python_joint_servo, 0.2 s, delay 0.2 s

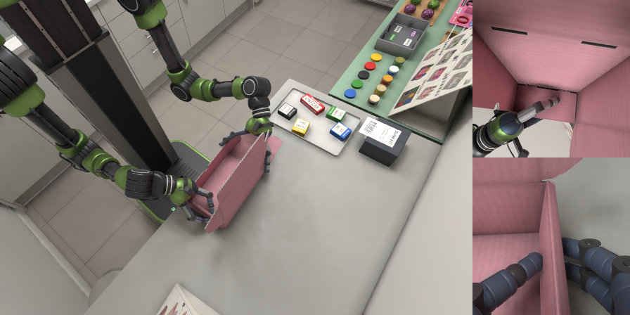R joints -8 -8 122 38 -67 70, 564 -101 38, 81 2 -58, 9 -99 9, 10, tips 0 -14 142, 12 13 146, -12 12 144. L joints 11 3 115 44 -75 -158, 528 118 62, 4 -81 -59, 99 9 -7, 126, tips 0 90 136, 12 -93 134, -12 -89 137. Torso joints 556. Base. Camera 850 -193 844, -38 33 -87, 76 64 -9
right.servo_j([-0.143, -0.146, 2.127, 0.664, -1.162, 1.214])
right.gripper.move(0.010)
right.move_thumb(0.000, -0.014, 0.142)
right.move_index(0.012, 0.013, 0.146)
right.move_middle(-0.012, 0.012, 0.144)
left.servo_j([0.189, 0.046, 1.998, 0.772, -1.306, -2.750])
left.gripper.move(0.126)
left.move_thumb(0.000, 0.090, 0.136)
left.move_index(0.012, -0.093, 0.134)
left.move_middle(-0.012, -0.089, 0.137)
torso.move(0.556)
base.move(0.000, 0.000, 0.000)

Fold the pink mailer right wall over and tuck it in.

right.servo_j([-0.138, -0.154, 2.089, 0.679, -1.135, 1.181])
right.gripper.move(0.000)
right.move_thumb(0.000, -0.011, 0.142)
right.move_index(0.012, 0.005, 0.143)
right.move_middle(-0.012, 0.011, 0.144)
left.servo_j([0.187, 0.045, 1.994, 0.774, -1.299, -2.753])
left.move_thumb(0.000, 0.087, 0.137)
left.move_index(0.012, -0.089, 0.136)
torso.move(0.555)
